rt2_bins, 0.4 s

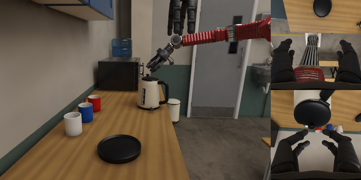R 536 -649 271, 69 14 -71, -20 98 0, 39, tips 18 -29 146, 18 26 146, -18 26 146, -18 -27 145. L 466 -72 473, 0 0 -100, 0 -100 0, 126, tips 18 74 147, 18 -74 147, -18 -74 147, -18 74 147. Camera 562 504 438, 6 -96 -27, -100 -7 1

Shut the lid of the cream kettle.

0 143 123 102 128 128 128 154 128 128 128 128 128 128 128 128 128 128 128 128 128 128 128 128 128 128 0 128 128 128 128 128 128 128 128 128 128 128 128
